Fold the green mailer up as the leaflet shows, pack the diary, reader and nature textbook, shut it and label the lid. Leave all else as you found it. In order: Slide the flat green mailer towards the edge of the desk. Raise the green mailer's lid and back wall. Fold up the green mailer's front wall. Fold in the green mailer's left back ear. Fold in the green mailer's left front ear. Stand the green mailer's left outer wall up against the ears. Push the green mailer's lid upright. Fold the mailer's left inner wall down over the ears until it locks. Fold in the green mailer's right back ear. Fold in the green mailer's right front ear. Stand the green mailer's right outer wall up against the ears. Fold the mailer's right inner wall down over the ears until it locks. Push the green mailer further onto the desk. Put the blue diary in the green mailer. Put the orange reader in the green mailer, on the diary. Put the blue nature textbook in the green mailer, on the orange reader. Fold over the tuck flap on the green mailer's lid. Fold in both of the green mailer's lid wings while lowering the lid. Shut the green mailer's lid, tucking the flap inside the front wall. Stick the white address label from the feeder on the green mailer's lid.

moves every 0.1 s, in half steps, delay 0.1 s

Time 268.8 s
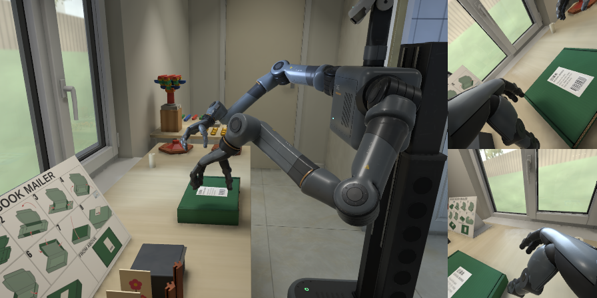C517 R470596572506575434400500492068t516504624i527589625m506589624r484589621e569520612 L495599467503600500593497463086t517505623i528402624m506402625r483402621e581580400

L506490459500508503500
hold
R500502500
hold
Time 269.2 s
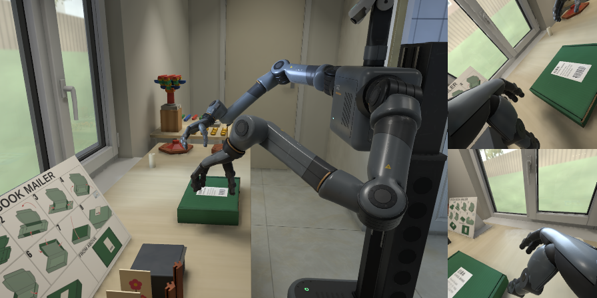C517 R470596572506575434400500492068t516504624i527589625m506589624r484589621e569519612 L496597459500600500591500459086t517505623i528402624m506402625r483402621e585578396

hold
hold
hold
hold
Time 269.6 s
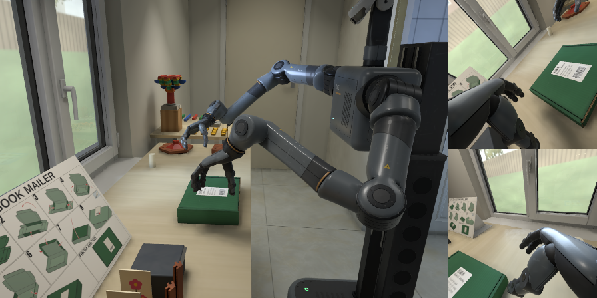C517 R470596572506575434400500492068t516504624i527589625m506589624r484589621e569519612 L496598459501600500591499459086t517505623i528402624m506402625r483402621e584578396

hold
hold
hold
hold
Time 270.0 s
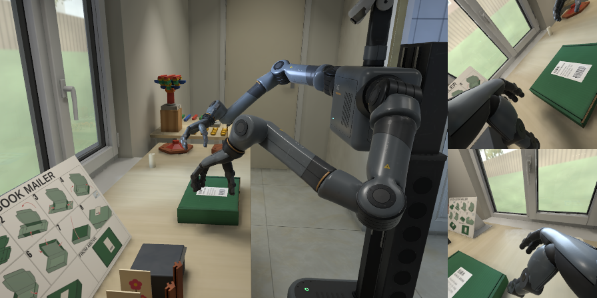C517 R470596572506575434400500492068t516504624i527589625m506589624r484589621e569520612 L496598459501600500591499459086t517505623i528402624m506402625r483402621e584578396

done
